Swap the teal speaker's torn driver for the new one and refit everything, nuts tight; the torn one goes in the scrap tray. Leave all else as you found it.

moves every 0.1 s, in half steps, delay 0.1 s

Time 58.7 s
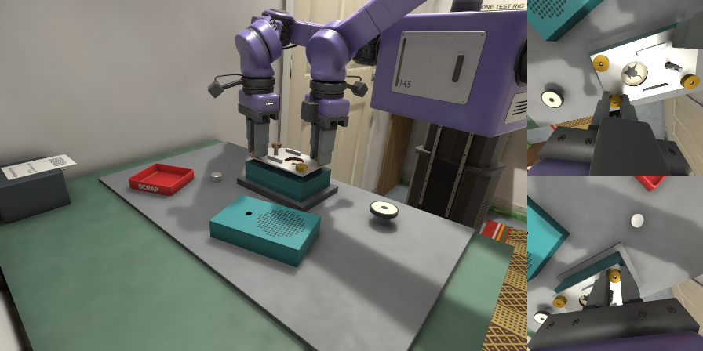C525 R499561410500600500443500582022e511496493 L532561401500600501457499590021e597458373

R501502498500368500500 L503500500500368500500
R501502498498368499500e498542493 L503500500500368500500
R501502498498376499500 L503500500500376500500
R502502497498414499500 L501500498500414500500
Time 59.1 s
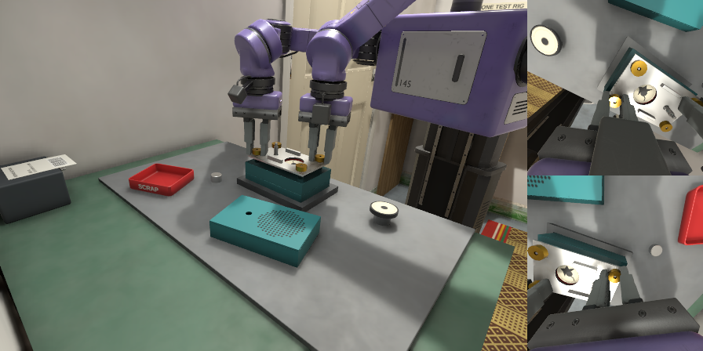C525 R498561410500600501400500502022e510505494 L532561401499600501402499518021e598453388

R504502498500458500500
R504502498500488500500 L503500500498490499500
hold
hold
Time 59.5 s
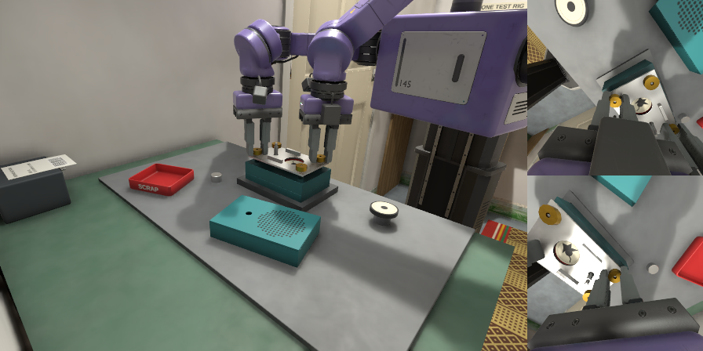C525 R498561410500600500403500474022e510506494 L532561401499600501400499490021e598452391

R504502498500502500510 L503500500500502500510
R504502498500510500507 L503500500500510500508
R504502498500548500500 L503502500500548500500e490514464
R503500500500592500500e502482491 L503502500500592500500
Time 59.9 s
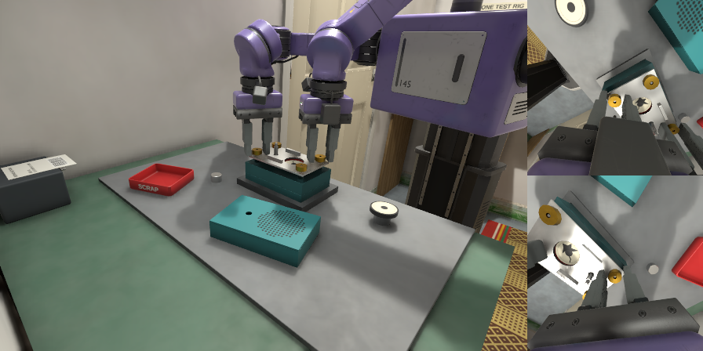C525 R498561410500600500403500475029e510505494 L532560401500600500400500492029e598452391

R503500500500622500500 L503502500500622500500
R503500500500632500500e503472490 L502502497500630500500
R504500501500632500500 L503502500500632500500
R504500501500632500500e504472488 L503500500500632500500
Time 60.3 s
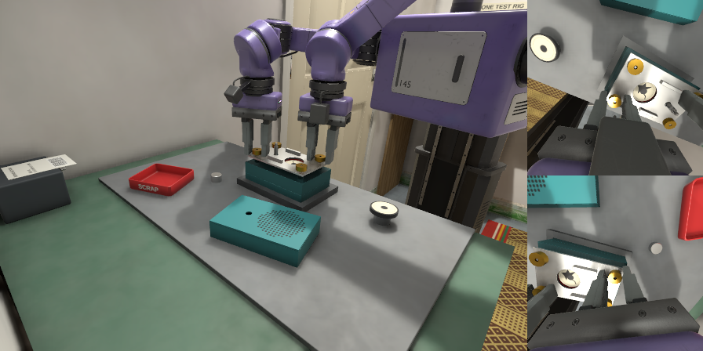C525 R498561410500600500408500540029e511501494 L532561401500600500416500554029e598455381

R503500500500632500500 L502500501500632500500
R503500500500634500500e506474487 L503500500502630501500e490546433
R502500501502634501500 L503502500502632501500
R502500501502632501500e507472485 L503502500500632503500e492552440
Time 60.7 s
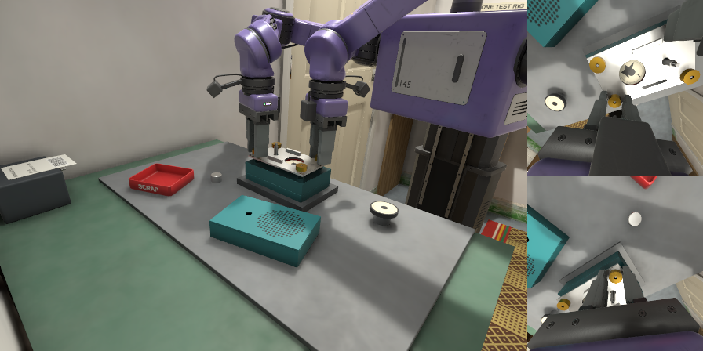C525 R498561410500600500468500595029e512494493 L532560401500600500484500599029e597461369

R502500501502632501500 L503502500499632502500
R503500500500632500500e510472485 L504502501499632502500e490556451
R503500502500632500500 L503500500499632502500
R503502502500632500500 L502502501500632500500e492560458
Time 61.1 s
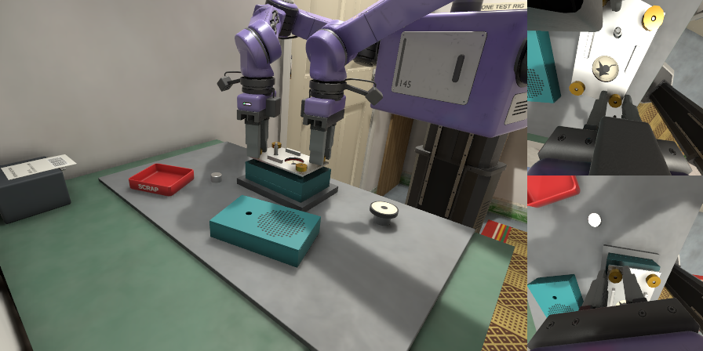C525 R498561410500600500549500587029e513488492 L532560401500600500563500578029e596469359

R503502500500632500500 L502502501500632500500
R503500500500632500500e515470478 L503502500500632500500e492558468
R503500500500632500500 L503500500499632502500
R503500502500632500500e517472475 L503500500500632503500e496556473
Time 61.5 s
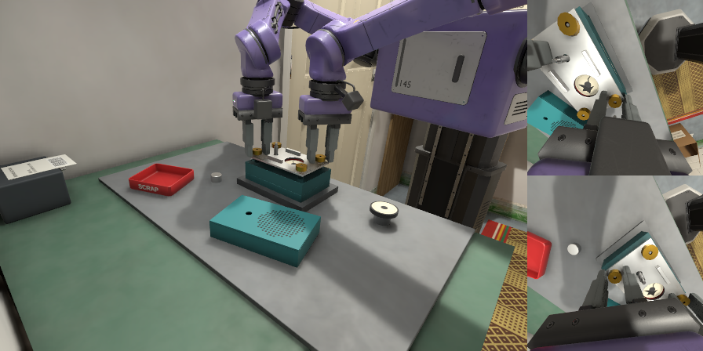C525 R499561410500600500597500523029e516481489 L532561401500600500600500506029e596478352

R503500502502632501500 L503502502499632502500
R502500501500626500500e520474472 L504502501500624500500e495556481
R502500501500586500500 L503502500500584500500
R502500501500542500500 L501502498500540500500
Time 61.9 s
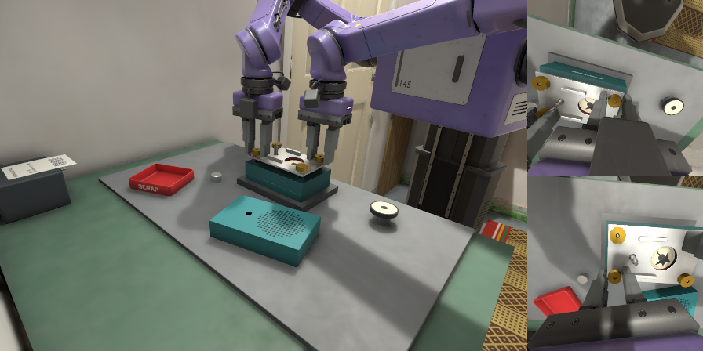C525 R499561410500600500583500444029e520473486 L532560401500600500572500431029e595487348

L502502501
R502500501500500500484 L503500502500502500484
L503500502
hold
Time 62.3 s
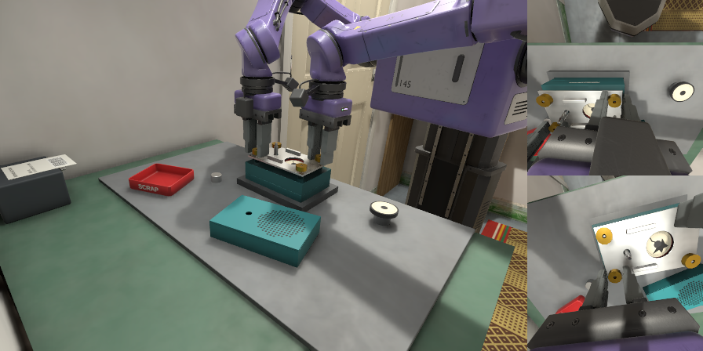C525 R498560410500600500571500429022e521472485 L532561401500600500558500419021e595489347

hold
R504502501500492500500 L502500501500492500500
R504502501500454500500 L503500502500454500490
R504502501500410500500e478536508 L503500502500410500500e500474513
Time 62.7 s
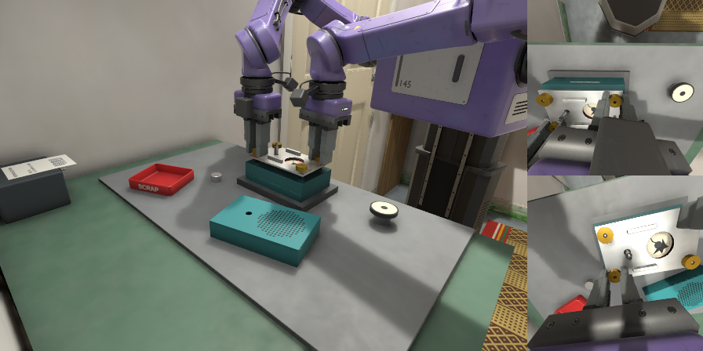C525 R498560410500600500573500432022e521472485 L532561401500600500561500421021e595489347

R504502501500378500500 L503500502500378500500
R504502501500368500500e474550513 L503500502500368500500
R502502501500366500500 L502500501500366500500
R502502501500366500500e480550509 L502500501500366500500e498460529
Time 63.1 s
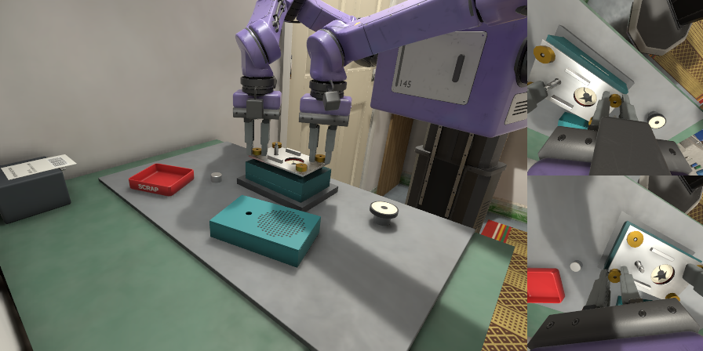C525 R499560410500600501600500498022e518478488 L532561401500600500598500482021e596482350

R502502501498366499500 L502500501500368500500
R502502501498368499500e482550506 L502500501500368500500
R502502501500368500500 L502500501500368500500
R502502501500368500500e486548502 L502500501500366500500e498460542
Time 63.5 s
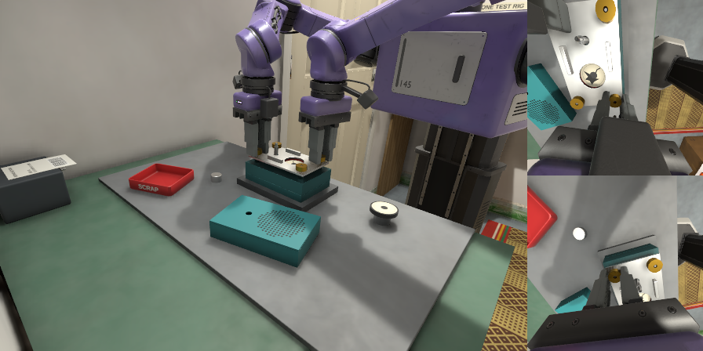C525 R499560410500600500568500573022e514485491 L532561401500600500579500561021e596473356

R502502501500366500500 L502500501501366498500
R500502500500368500500 L502500501501368498500
R500502500500368500500e491542498 L502500501500368500500e497466552
R500502500500368500500 L500500500500368500500
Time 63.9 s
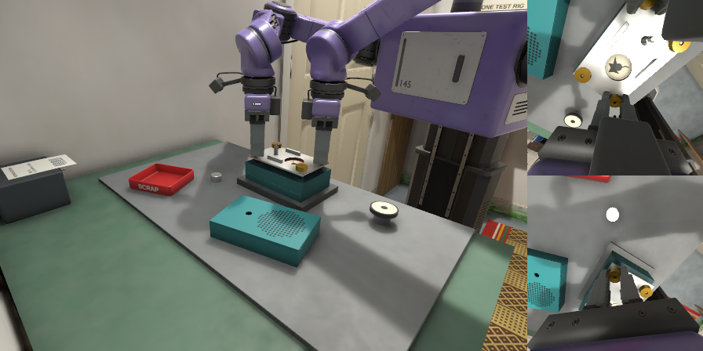C525 R499560410500600500492500600022e512492493 L532561401500600501508499600021e597464365

R500502500500366500500e493548497 L500500500500366500500
R501502498500366500500 L501500498500368500500
R501502498500366500500 L501500498500368500500e497480562
R501502498500368500500 L501500498500368500500
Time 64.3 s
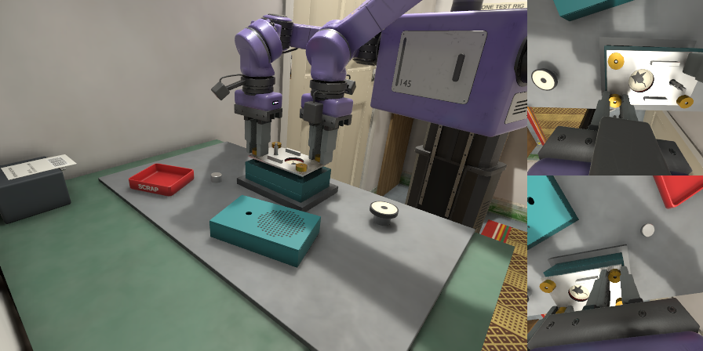C525 R499560410500600500420500560022e511499494 L532560401500600501431499572021e597457375

R501502498500368500500e498542493 L501500498498368499500
R501502498500374500500 L501500498498376499500e495492560
R503502500500414500500 L501500498498414499500
R504502498500458500500 L503500500500458500500
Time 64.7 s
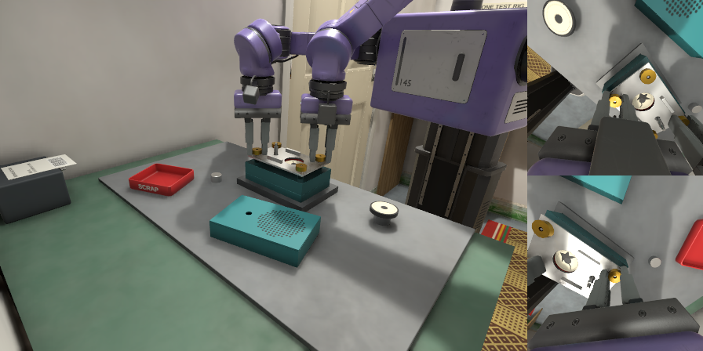C525 R498560410500600501401500484022e510505494 L532560401500600501400500500021e598453387

hold
hold
R504502498
R504502498500500500510 L503500500500500500510
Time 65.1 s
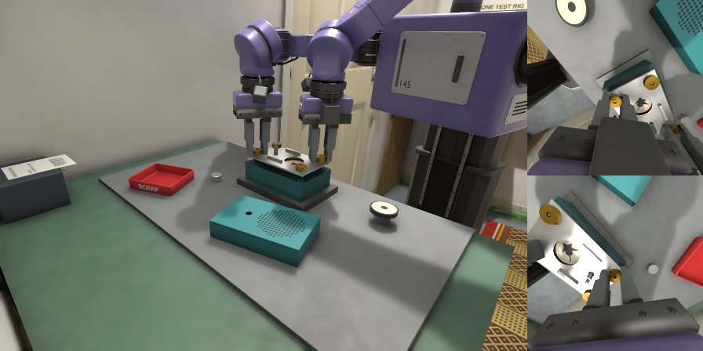C525 R498560410500600501403500474022e510507494 L532560401500600501401500490021e598453390

R504502498500502500507 L503500500500502500508
R504502498500510500500 L503502500500510500500
R503502500500548500500 L503502500500548500500
R504500501500590500500 L503502500500592500500
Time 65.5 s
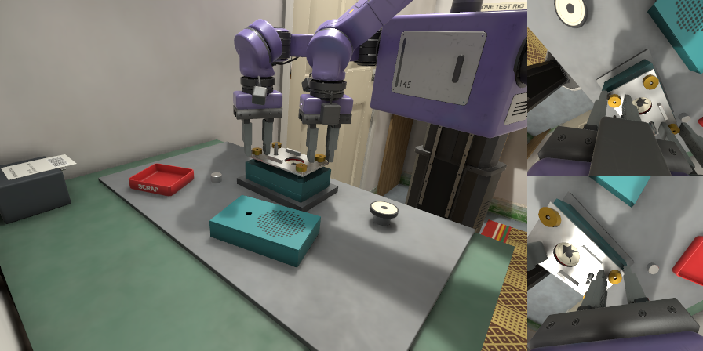C525 R498561410500600500402500478032e510507494 L532560401500600501400500494029e598453390

R502500501500622500500 L503500500499620502500
R503500500500630500500e503470493 L504502498499630502500e489530427
R503500500500632500500 L503502500500632500500
R503500500500632500500e504472488 L503502500500632500500
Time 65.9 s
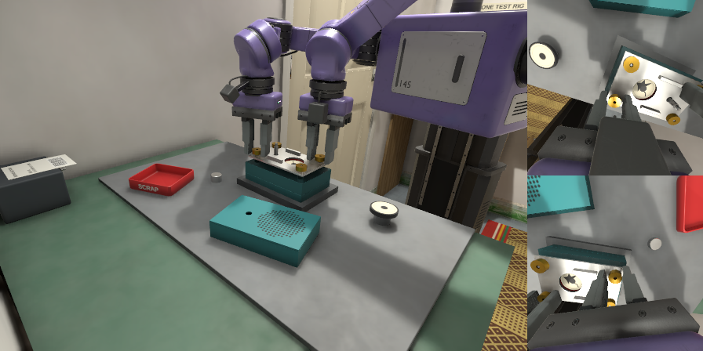C525 R499561410500600500413500549029e511501494 L532560401500600500422500563029e598455381

R502500501502632501500 L503500500500632500500
R502500501502632501500e506474489 L503500500502632501500
R502500501502632501500 L504500501500632500500
R504500501500632500500 L502502501500632500500e491554441
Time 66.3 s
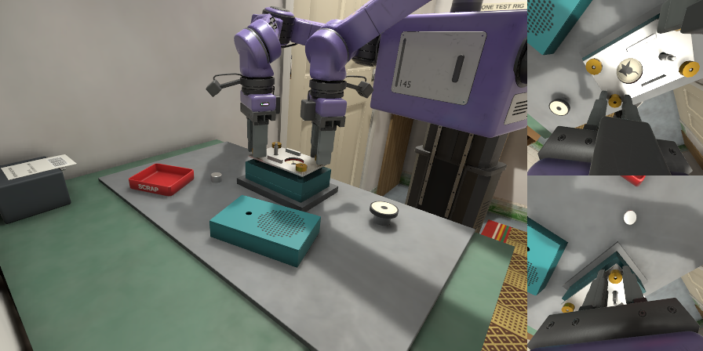C525 R498560410500600500478500597029e512494493 L532560401500600501494499600029e597461369

R503500500499632502500 L502502501499632502500
R503500502500632500500e510470485 L503502500502630501500
R502500501500634500500 L503500500502630501500
R502500501500626500500e509474482 L503502500500624500500e493556461
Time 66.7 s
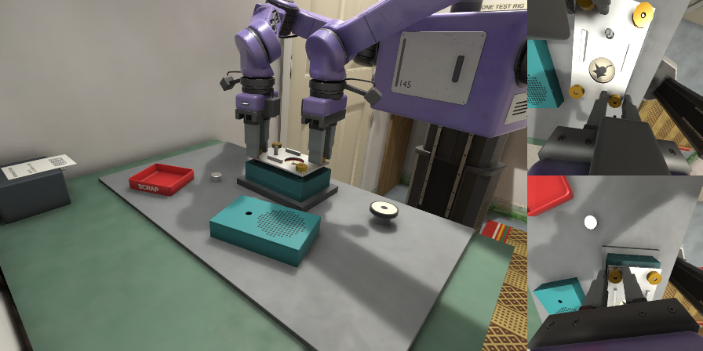C525 R498561410500600500557500582029e513488492 L532560401500600501570499572029e596469359

R503500500502586501500 L502502501499586502500
R503500502500542500500 L503502500499542502500
hold
R503502502500500500484 L503500502500500500484
